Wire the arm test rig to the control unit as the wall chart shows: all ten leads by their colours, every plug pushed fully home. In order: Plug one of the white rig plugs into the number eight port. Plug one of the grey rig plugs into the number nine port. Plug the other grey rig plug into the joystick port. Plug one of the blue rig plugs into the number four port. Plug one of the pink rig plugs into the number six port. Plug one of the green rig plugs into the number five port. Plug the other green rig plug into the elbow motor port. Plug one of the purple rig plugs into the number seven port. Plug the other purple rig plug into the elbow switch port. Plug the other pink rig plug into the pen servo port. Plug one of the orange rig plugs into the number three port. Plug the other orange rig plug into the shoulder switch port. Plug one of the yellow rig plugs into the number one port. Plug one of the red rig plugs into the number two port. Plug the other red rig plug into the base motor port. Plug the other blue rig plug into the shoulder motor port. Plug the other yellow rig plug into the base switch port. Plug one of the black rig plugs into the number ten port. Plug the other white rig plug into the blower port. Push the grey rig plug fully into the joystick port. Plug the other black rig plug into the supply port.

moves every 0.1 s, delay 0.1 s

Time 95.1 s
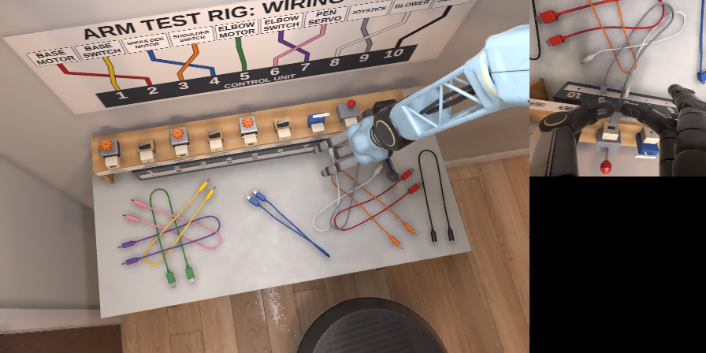C573 R559752347490598519406497467009t500482658i530593677m500515661r470593677e581575300

hold
hold
R500499501
R500499503
R500498504500501499500
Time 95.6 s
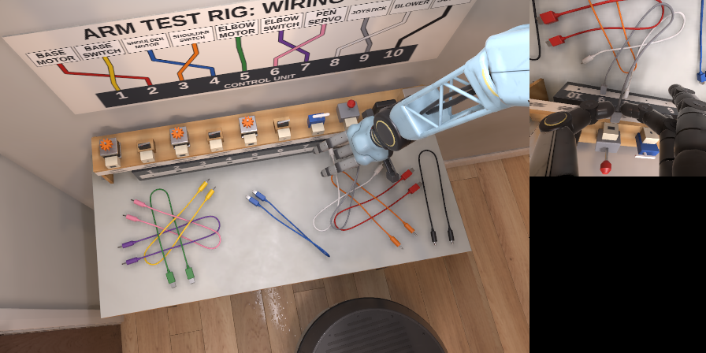C573 R559752347490598519406497467009t500482658i530593677m500515661r470594676e581575300

R501498504
R500498504500501499500
R500498504500501499500
R500499504
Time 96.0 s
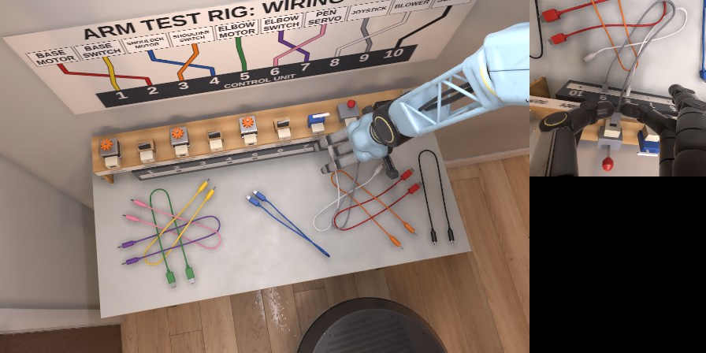C573 R559751349492598519405498468009t500482658i530593677m500515661r470594676e580575299

R499501504500501500500
R499502504
R499503504
R499502503
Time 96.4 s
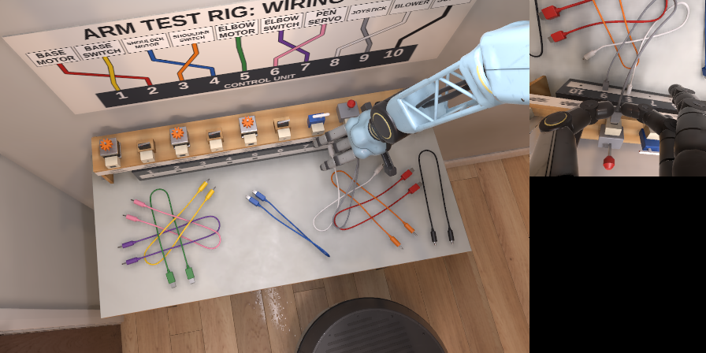C573 R559751351492598519405498469009t500482658i530593677m500515661r470594676e580576300

R499501503
R500499503
hold
R500499502501500500500t500508495i500501499m500486491r500501500
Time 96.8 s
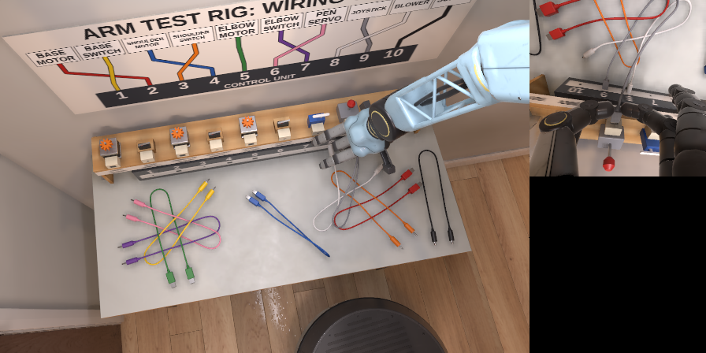C573 R558752352492598519405498469009t500482658i530593677m500515661r470594676e580577300

Rt500510494m500484490
Rt500511494m500482489
R500500502t500513492m500478486
R499500504t500514491m500477484
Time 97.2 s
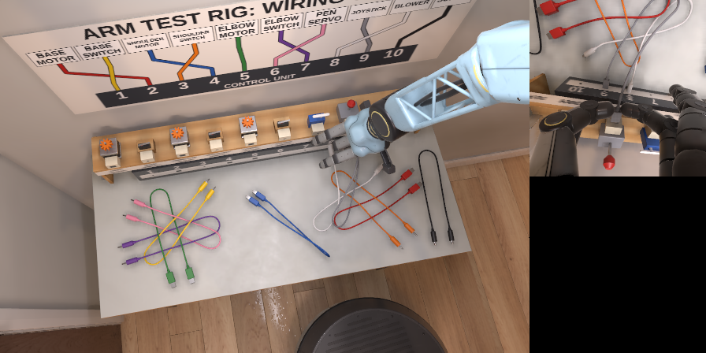C573 R558752352492598519405499469009t500482658i530594676m500515661r470595676e579577300

R499500505
R499500507
R499499508
R498499509
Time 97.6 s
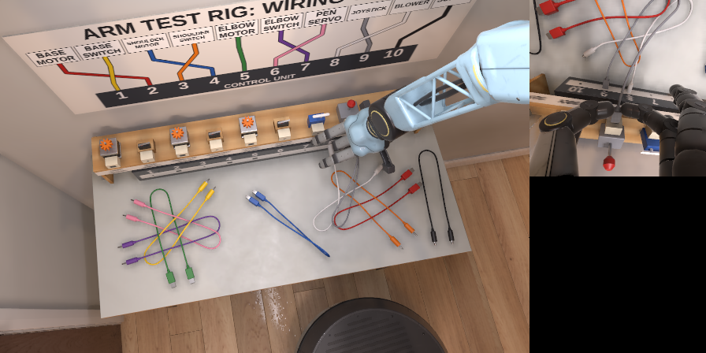C573 R558752353492598519405499469009t500482658i530594676m500515661r470595676e579577301

R498499510
R498499510
R498499510
hold
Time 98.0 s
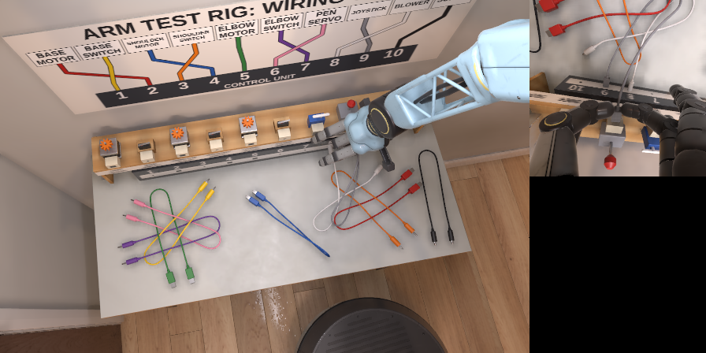C573 R558752354492598519405499469009t500482658i530594676m500515661r470595676e580578301

hold
R499499504500500500500t500511494m500481489
R500500501t500504498m500492497
R500500500t500499500m500500501
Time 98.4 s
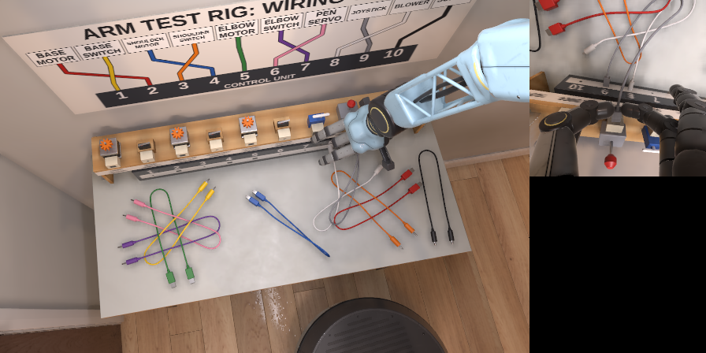C573 R558752354492598519405499469009t500482658i530594676m500515661r470595676e580578301

R501498499m500501500
R501490495t500499500
R501482489499498500500t500501500m500499499
R493481481499490500500t500499500i500509496m500501499r500508496
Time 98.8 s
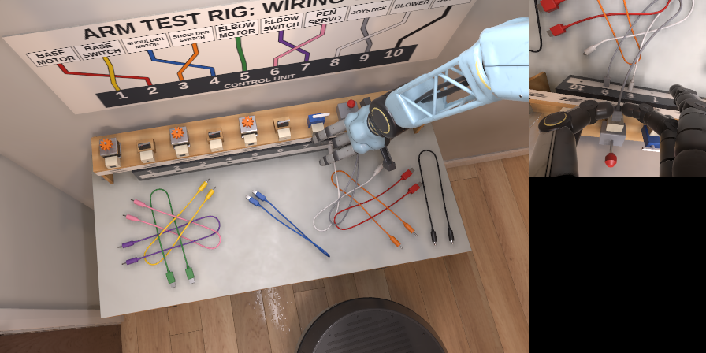C573 R559750354492598519405499469011t500481658i530594676m500516661r470595676e580576300

R484484475500482500500t500495500i500516491m500505500r500517491
R473489470500476500500t500492500i500517491m500508500r500519488
R463492466500473501500t500492500i500516490m500509500r500516489
R455499469500476501500i500513491r500513490
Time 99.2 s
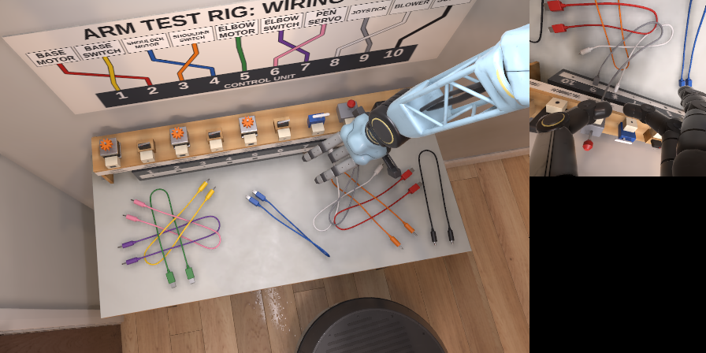C573 R552743343488598517415499447019t500478658i530608669m500520661r470610668e582569295

R448506474499480500500i500510492r500509493
R444511477499482500500i500507494r500506495
R443511478500484501500t500499500
R445511478500485501500
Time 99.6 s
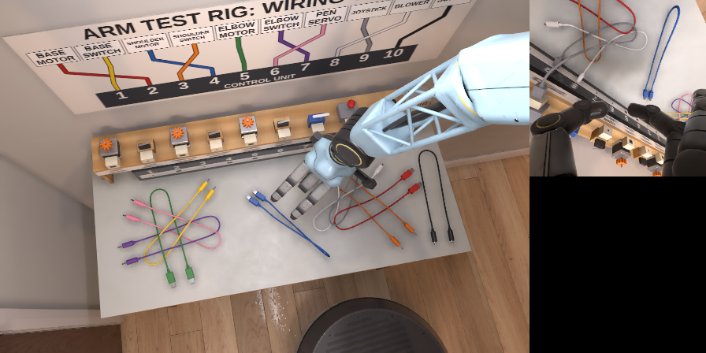C573 R529745331483598512437498422030t500473658i530622659m500526661r470623658e573570294

R446512479500485500500i500501499
R450518481500486500500
R459525484500489501500
R476531490500493501500
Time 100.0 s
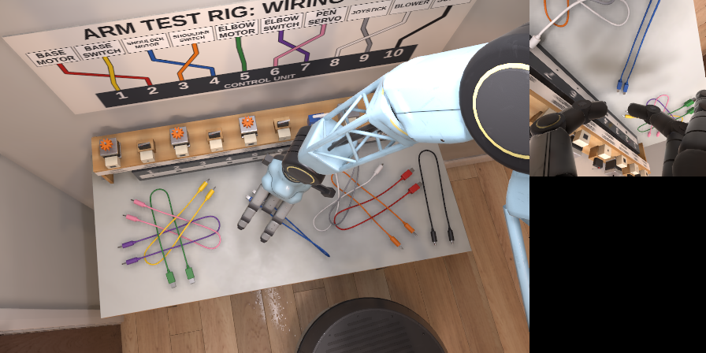C573 R506751322481598508456498410030t500472658i530624657m500526661r470624657e558577293

R490533496
R498534499
R501533500
R501530500
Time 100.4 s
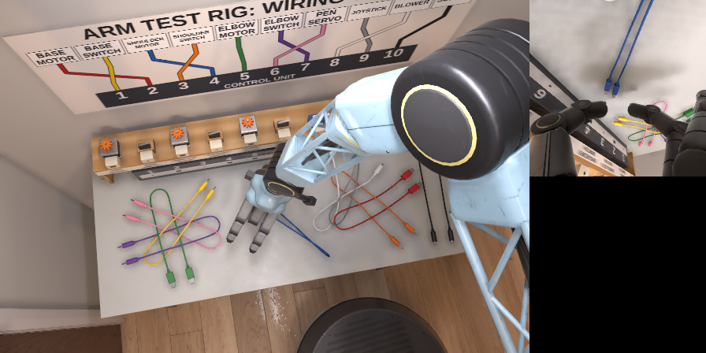C573 R499766319480598506462498408031t500472658i530625657m500526661r470624657e548590297

R500525500
R501515500
hold
R500499500
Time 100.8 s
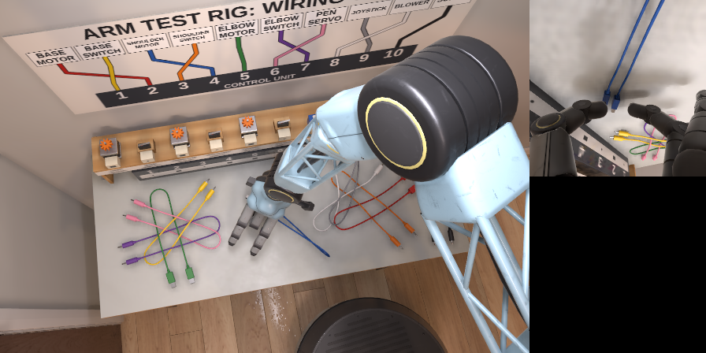C573 R499776319480598506462498408031t500472658i530625657m500526661r470624657e543599299

hold
R500500499
R504502494499504497500
R509504487498509495500
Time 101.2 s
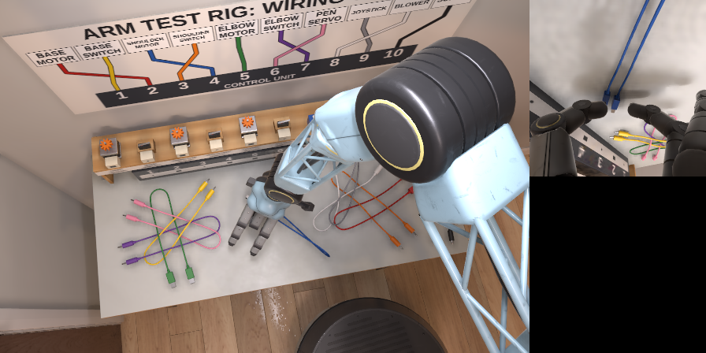C573 R499776319480598506462498408031t500472658i530625657m500526661r470624657e543598299

R511506482497512493500
R512508480497513492500
R510510484497511494500
R506512489498507496500
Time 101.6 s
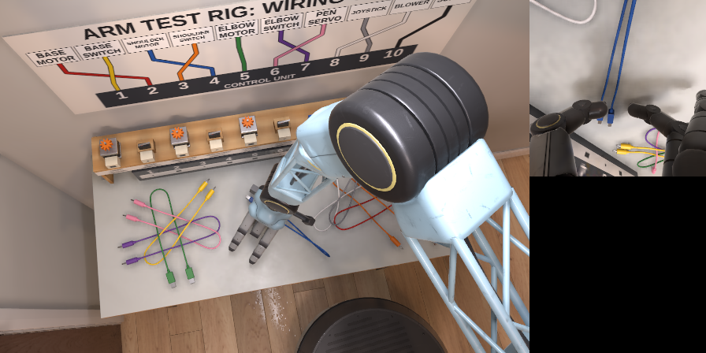C573 R504779312490599505447498415031t500472658i530625657m500526661r470624657e534598293

R503513494
R499513495499498499500
R497510494500495500500
R495506491500493500500
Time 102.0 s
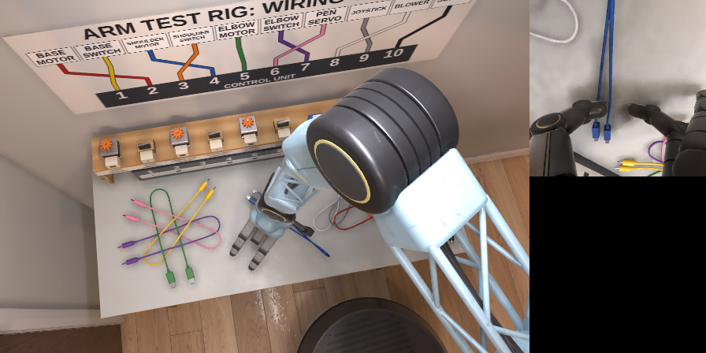C573 R505785308493600503443499418031t500472658i530625657m500526661r470624657e530603292

R493503484500489500500
R492501479500486500500
R492500476500484500500
R493500476500483500500
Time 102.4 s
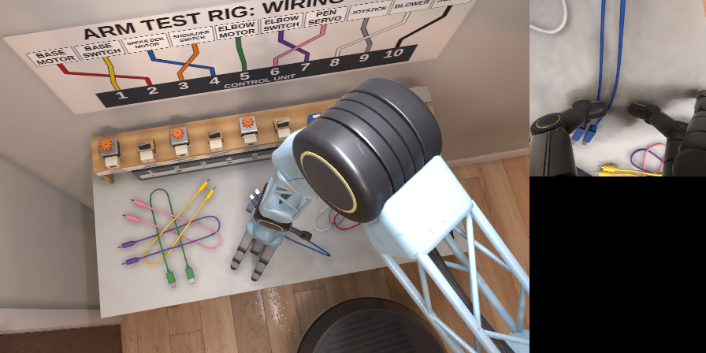C573 R502786302493600502456499410031t500472658i530625657m500526661r470624657e526604289

R494500475500483500500
R496500474500483500500
R497500474500483500500
R499500474499483500500
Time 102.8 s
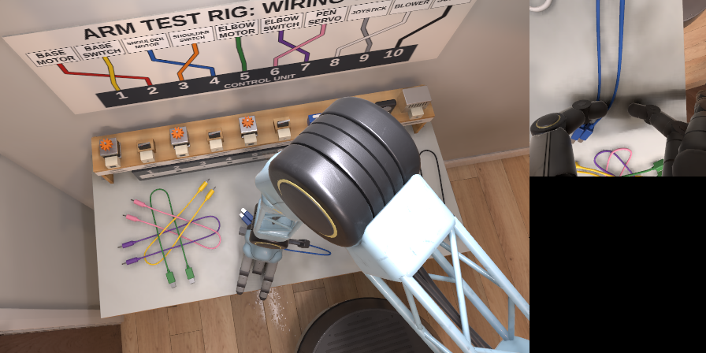C573 R499786291493600501481499402031t500472658i530625657m500526661r470624657e520603283

R501500475499484500500
R503500476500485500500
R503500477500486500500
R503499480500487500500e493498490
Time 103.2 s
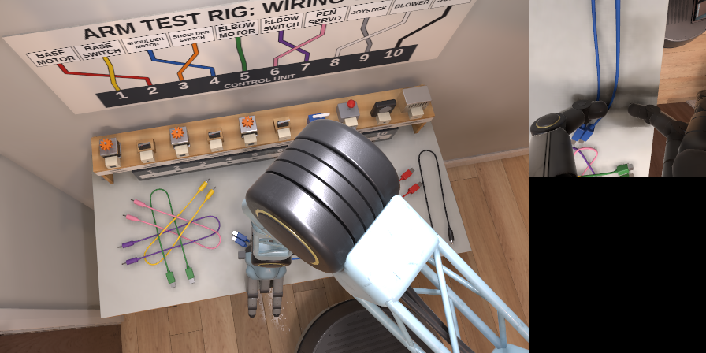C573 R500786280493600499506499400031t500472658i530625657m500526661r470624657e514602276

R502494491t500501500e501494497
R500488500499500500500e508488502
R499481504499503500500e514482505
R499476505500504500500t500499500e518478506
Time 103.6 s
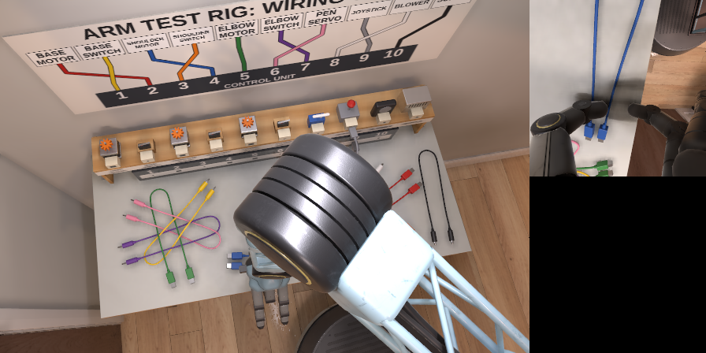C573 R500784275493600498517499401030t500473658i530625657m500526661r470624657e513600273

R499473505500503500500t500499500
R500473502
R500472501
R499469501
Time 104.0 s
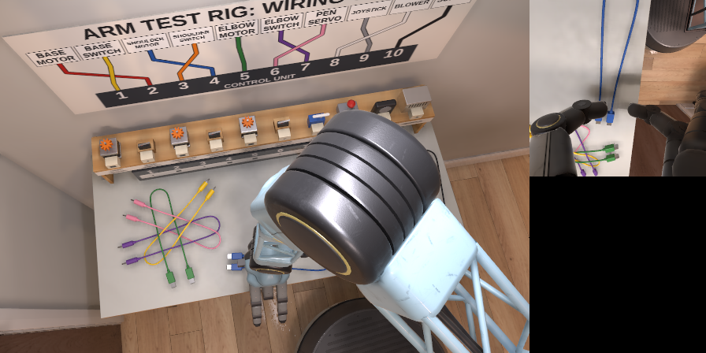C573 R500772277493600498513499401031t500472658i530625657m500526661r470624657e520589274

R500464503500501500500
R501462507499503500500
R502469521499508502500
R503479537498513503500
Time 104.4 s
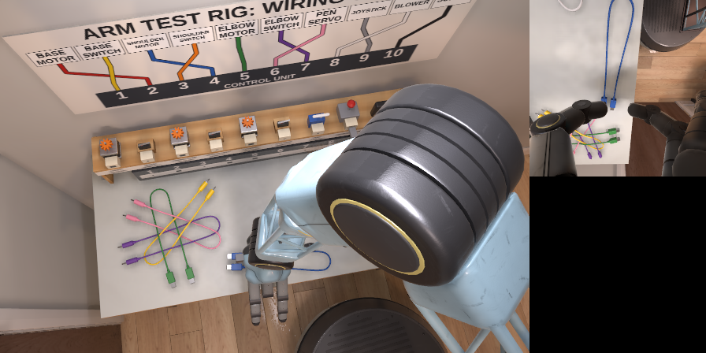C573 R500757278493600498511499401031t500472658i530625657m500526661r470624657e531576274

R503489549497516504500
R503497556498519505500
R504501557498520506500
R503502555499519506500
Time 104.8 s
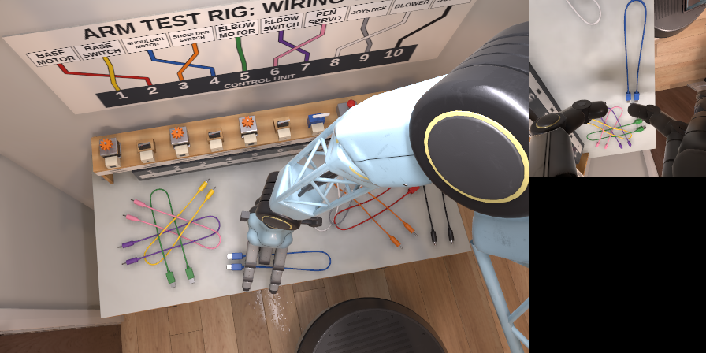C573 R501751298487599498488496401031t500472658i530625657m500526661r470624657e549575287

R504510548500516505500
R503520537500513505500
R501529521500507503500
R501532508501503501500
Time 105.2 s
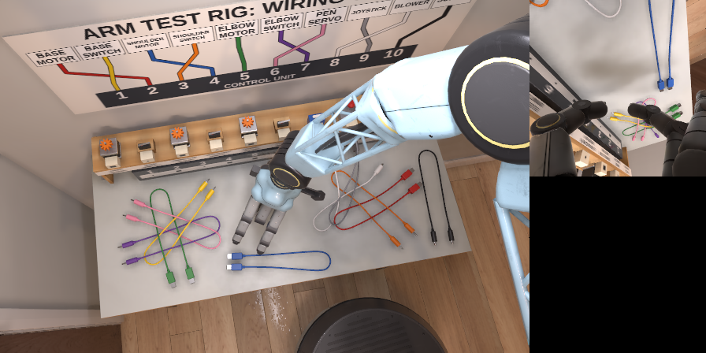C573 R502756319479598501464493407031t500472658i530625657m500526661r470624657e561583299

R500532500
R499530498
R501529500
R501525500
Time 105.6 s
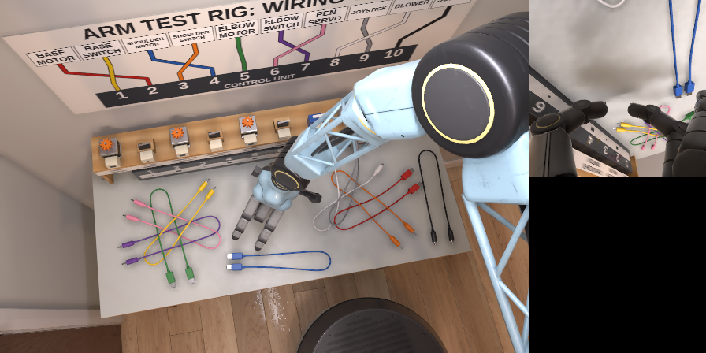C573 R502769321479598502461493408031t500472658i530625657m500526661r470624657e556594303

R500515499
hold
R501500499
hold
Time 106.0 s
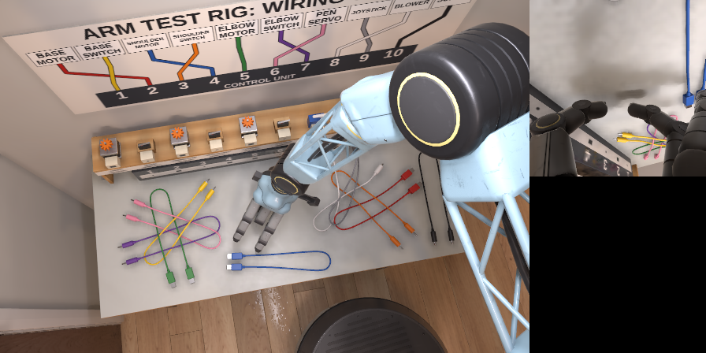C573 R502776321479598502461493408031t500472658i530625657m500526661r470624657e553600305

R500499500
R500487500
R500474500
R500464500
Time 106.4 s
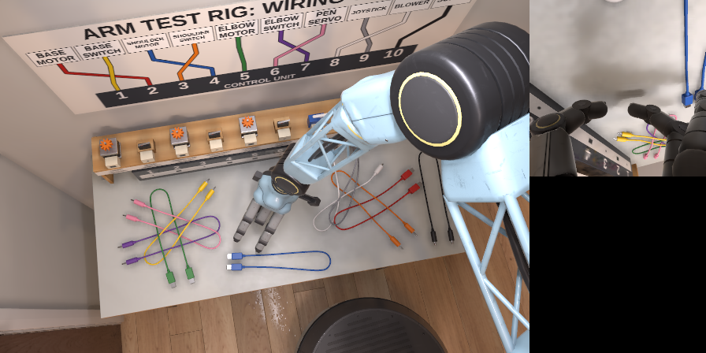C573 R502774321479598502461493408031t500472658i530625657m500526661r470624657e553598304

R500460499499499500500
R497459493499496500500e517468488
R495463484500491500500
R488476468500482500500
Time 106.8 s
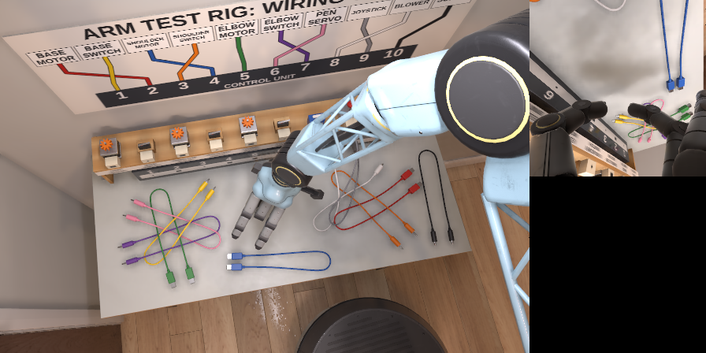C573 R502758320478598501464493407031t500472658i530625657m500526661r470624657e560585299

R484491455499475500500
R481499450499471500500
R481502448499470500500
R484509455500475500500
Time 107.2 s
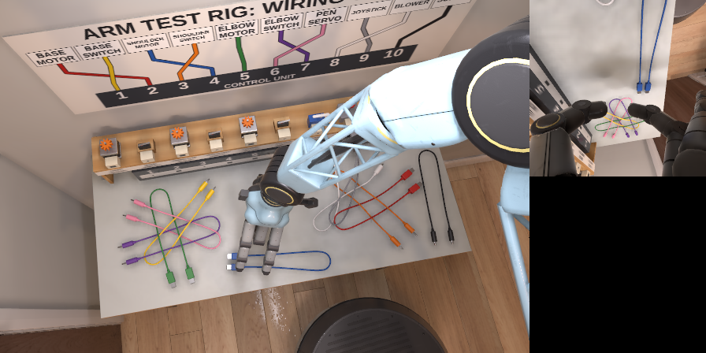C573 R496751302479598494497493400031t500472658i530625657m500526661r470624657e559580296

R488518466500482500500
R493527480499489500500
R497531492
R500532498
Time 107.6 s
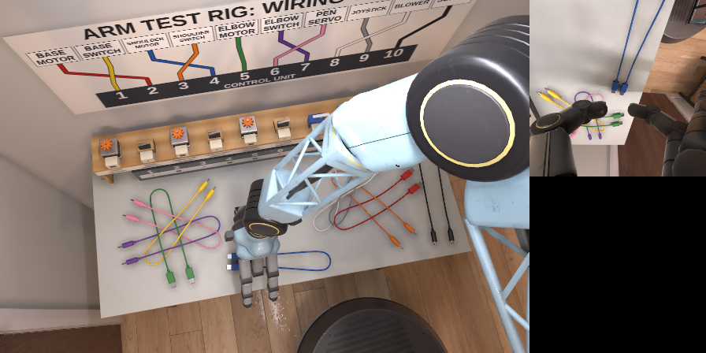C573 R490759287482598488527493404031t500472658i530625657m500526661r470624657e550586295

R501531500500500500500
R500529500
R501525500
R500515500
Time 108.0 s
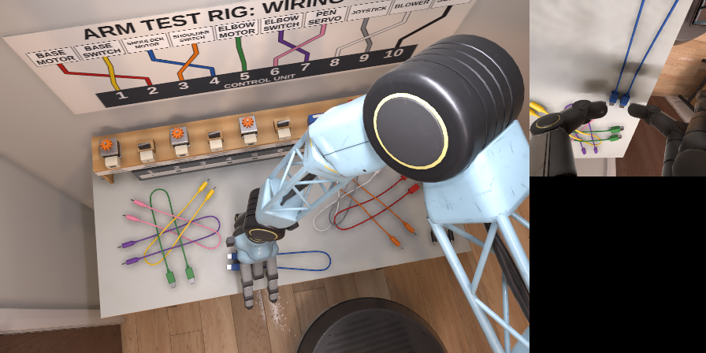C573 R490772286483598487528493404031t500472658i530625657m500526661r470624657e543597298

R500505500
hold
hold
R498504500500496500500
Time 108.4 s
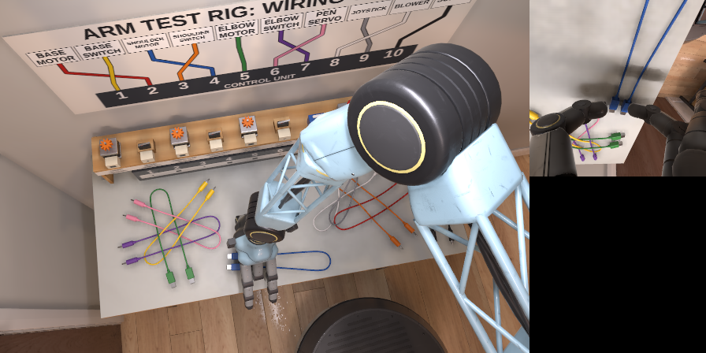C573 R490776286482598488527493404031t500472658i530625657m500526661r470624657e541600299

R496508500499491500500
R495512500499488500500
R495513501499487500500t500502500m500498499
R496513499499490500500i500499501m500497498
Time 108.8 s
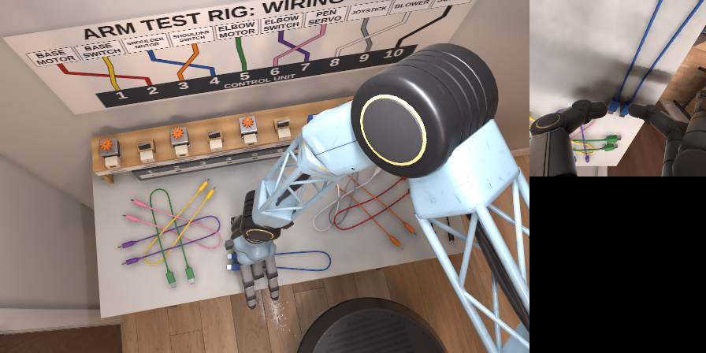C573 R488780286484598485538492408031t500472658i530625657m500526661r470624657e543605302

R498512499499495500500t500504498i500495504m500493497r500496504
R499511500t500500499i500501500m500499500r500501500
R499509500t500502499i500498502m500496499r500497502
Rt500500501i500503498m500502502r500501499
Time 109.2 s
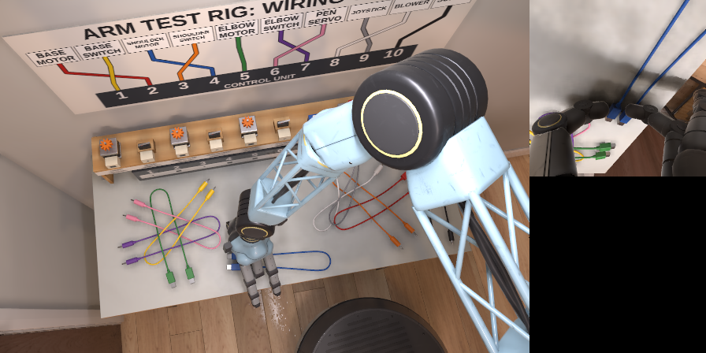C573 R487785286486597482547491412024t500474657i530622659m500521658r470623658e545613306

R500501500t500500501r500504497
R501500499500499500500t500500501m500500501r500505495
Rt500504501m500495500r500503497
Rt500505501
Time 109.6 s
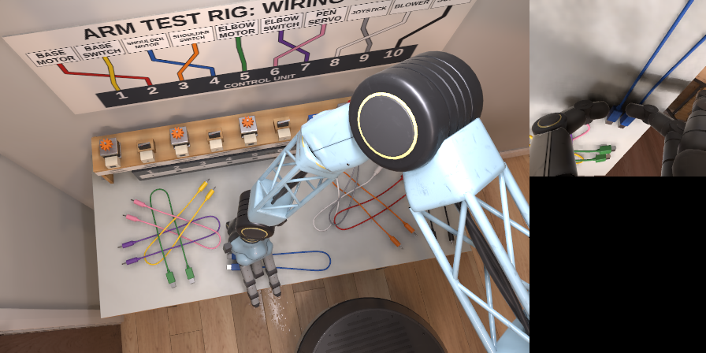C573 R487786286486597482547491412024t500475657i530625657m500522660r470623658e544614306

Rt500505500m500495500
Rt500504500m500495500
Rt500503500m500495500
Rt500503500m500495500
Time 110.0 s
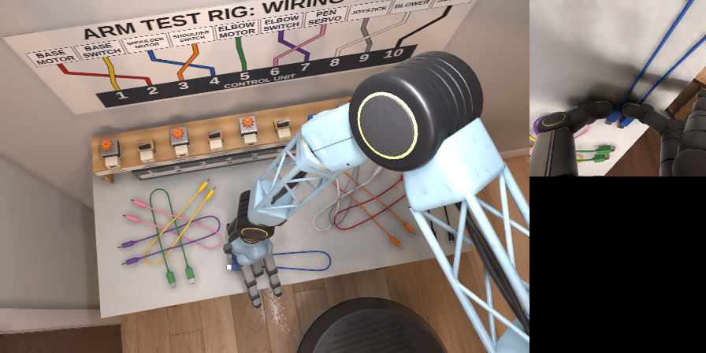C573 R487786286486597482548491413013t500480658i530625657m500516660r470625657e544614306

R500500500t500499500m500499500
Rt500505497i500498502m500491495r500497503
Rt500510494i500494505m500484490r500493506
Rt500509496i500492507m500487493r500493506
